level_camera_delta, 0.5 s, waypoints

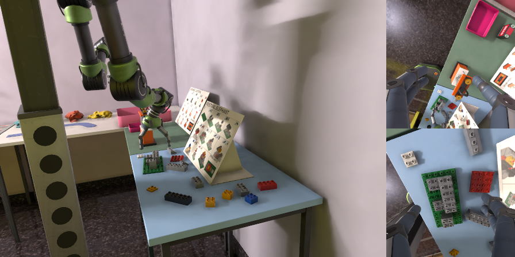R -208 398 1225, 5 100 1, 99 -5 8, 115, tips 0 -67 145, 12 66 147, -12 66 147. L -453 128 1640, 0 100 0, 82 0 57, 84, tips 0 51 146, 12 -50 147, -12 -50 147. Base. Camera 492, -2 26 97, 100 6 0

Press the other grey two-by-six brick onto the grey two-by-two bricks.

R551476458500531502501t500500500i500501500m500500500 L500500500500500500501t500500500i500500500m500500500 B500500500
